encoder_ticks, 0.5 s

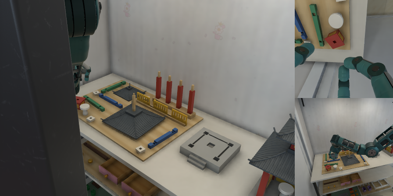R joints -43 35 77 -41 -98 -83, 533 324 201, 27 23 -93, -55 84 5, 36, tips 0 -61 152, 8 5 153, -8 5 153. Torso joints 737. Base. Camera -389 -316 732, 83 27 -50, 32 -95 2
1557,2452,2922,1586,937,1105,36,0,-61,152,8,5,153,-8,5,153,737,0,0,2048

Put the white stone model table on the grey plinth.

1557,2440,2939,1565,944,1065,36,0,-61,153,7,5,153,-7,5,153,737,0,0,2048
